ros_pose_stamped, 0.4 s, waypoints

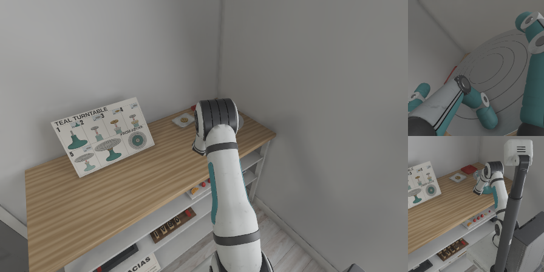R 671 -454 184, 51 -85 -6, -4 5 -100, 71, tips 0 24 92, 80 -26 147, 30 44 150, -30 44 149, -80 -26 147. Base. Camera 12 134 799, 62 -46 -64, -59 -81 0
pose: {position: {x: 0.6705, y: -0.4540, z: 0.1839}, orientation: {x: -0.196, y: 0.702, z: -0.659, w: 0.182}}
gripper: {position: 0.0707}
thumb: {thumb_x: 0.0000, thumb_y: 0.0240, thumb_z: 0.0922}
index: {index_x: 0.0796, index_y: -0.0259, index_z: 0.1466}
middle: {middle_x: 0.0302, middle_y: 0.0435, middle_z: 0.1496}
ring: {ring_x: -0.0303, ring_y: 0.0437, ring_z: 0.1490}
little: {little_x: -0.0796, little_y: -0.0259, little_z: 0.1465}
base: {forward: 0.0000, left: 0.0000, turn_left: 0.000}

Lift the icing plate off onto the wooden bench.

pose: {position: {x: 0.6694, y: -0.4519, z: 0.1865}, orientation: {x: -0.190, y: 0.683, z: -0.679, w: 0.189}}
gripper: {position: 0.0565}
thumb: {thumb_x: 0.0000, thumb_y: 0.0249, thumb_z: 0.0896}
index: {index_x: 0.0792, index_y: -0.0253, index_z: 0.1466}
middle: {middle_x: 0.0271, middle_y: 0.0339, middle_z: 0.1487}
ring: {ring_x: -0.0276, ring_y: 0.0346, ring_z: 0.1485}
little: {little_x: -0.0791, little_y: -0.0261, little_z: 0.1466}
base: {forward: 0.0001, left: 0.0000, turn_left: 0.000}
